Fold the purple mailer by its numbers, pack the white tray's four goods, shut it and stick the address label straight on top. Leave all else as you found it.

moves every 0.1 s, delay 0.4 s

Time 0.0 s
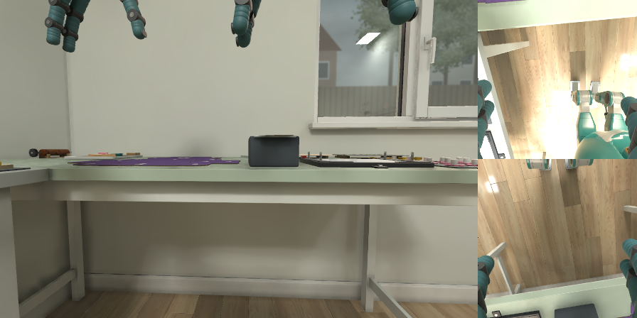C503 R518467297499600500402499519126t500425646i512574647m488574647e589428284 L442454327500600499598500482126t500575645i512426647m488426647e388430289 E511503

hold
R500498500e499502503 L500498500
R500492499e498504507 L500492499e500492498
R500486499e496502508 L500486499e500486497
R500481500501500500500e495496507 L500480499e501481497
R499476500e494491505 L500475499501500500500e502478498
R499473500e493488504 L500473500e503477498
R500476500e495488502 L500476500e502478498
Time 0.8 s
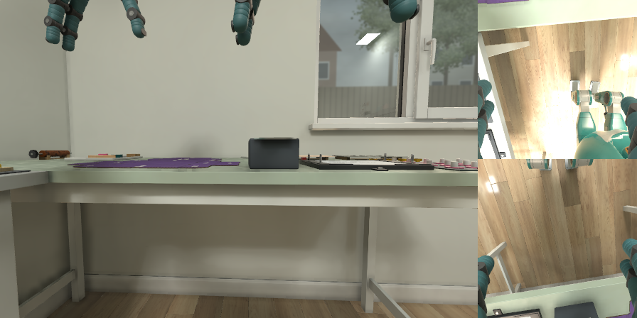C503 R518466297499600501402499519126t500425646i512574647m488574647e589431286 L442453326500600499598500482126t500575645i512426647m488426647e388431289 E511503

R500479500e497487501 L500480500e501479498
R500480500e497485500 L500481500e501479498
R500480499e497485500 L500480500e501479498
R500479499e497485500 L500478500e502479499
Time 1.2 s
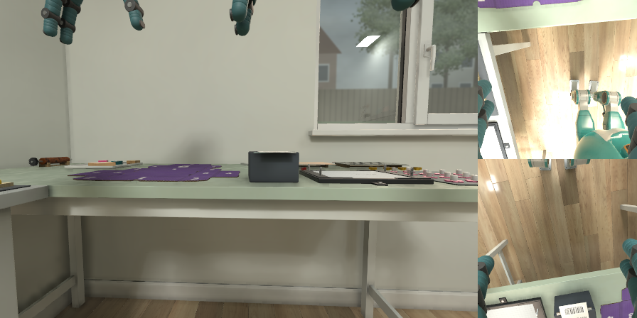C503 R517464296499600501402499519126t500425646i512574647m488574647e586436287 L442451326500600500598500482126t500575645i512426647m488426647e389430287 E511503

R500478500e497484499 L500477500e502479499
R500479501e497484499 L500479500e501479498
R500480500e497484499 L500480500e501480498
R500482500e498485499 L500482501e501481499
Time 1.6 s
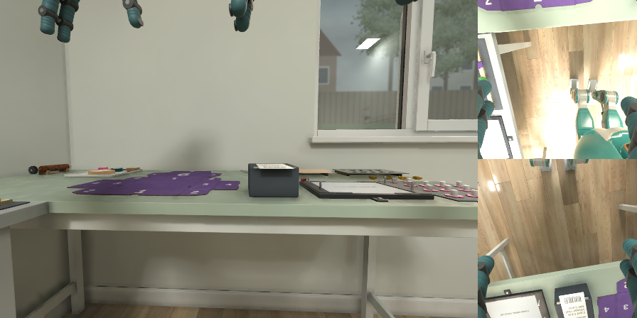C503 R517463295499600501402499519126t500425646i512574647m488574647e585439287 L442451325500600500598500482126t500575645i512426647m488426647e389430286 E511503

R500484501e498487499 L500484501e500481499
R500488501e500488498 L500489501e499481497
R500496501499500500500 L501496502499500500500
L500501501
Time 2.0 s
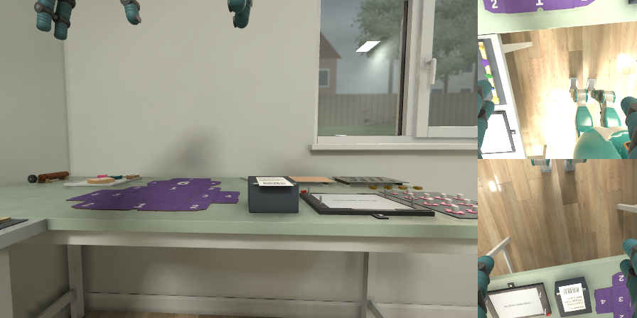C503 R517463294499600501402499519126t500425646i512574647m488574647e583441285 L441451324500600500598500482126t500575645i512426647m488426647e390430284 E511503

hold
R500498500
hold
hold
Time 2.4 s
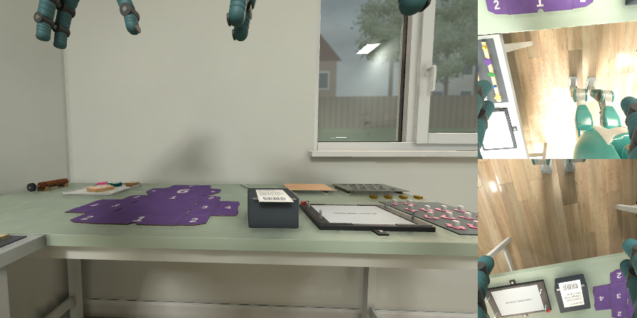C503 R517467293499600500402499519126t500425646i512574647m488574647e583443284 L441455323500600499598500482126t500575645i512426647m488426647e390430282 E511503

E510505
E535517
E568532
E596545
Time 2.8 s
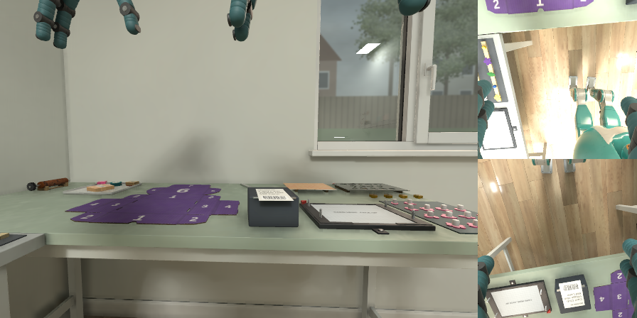C503 R517467294499600500402499519126t500425646i512574647m488574647e583444284 L441454323500600499598500482126t500575645i512426647m488426647e390430282 E511503

E608551
E600548
E573535
hold
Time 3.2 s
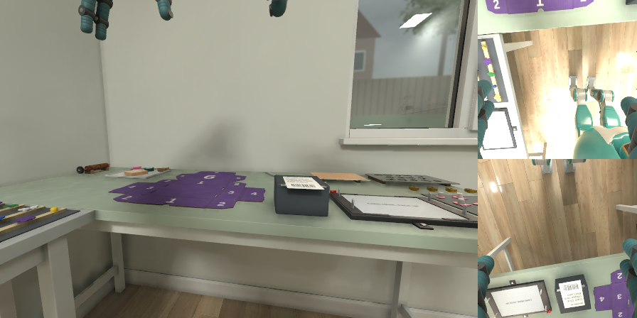C508 R529465289499600501407499536126t500425646i512574647m488574647e592442268 L459452332499600499594500465126t500575645i512426647m488426647e401428301 E521508

hold
hold
hold
hold
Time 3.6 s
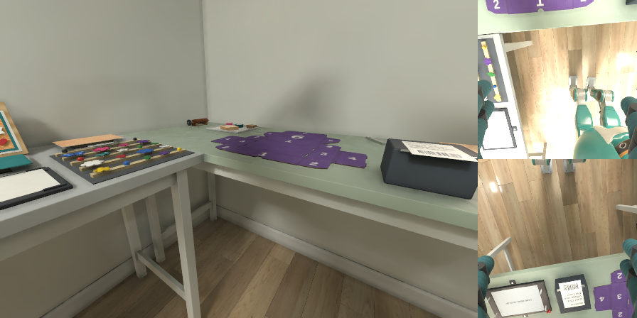C519 R550460272500600501428499570126t500425646i512574647m488574647e600437228 L503448339499600500572500431126t500575645i512426647m488426647e438424333 E544519

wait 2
B501501501
B505505503
B511510505
B517515508
B522520511
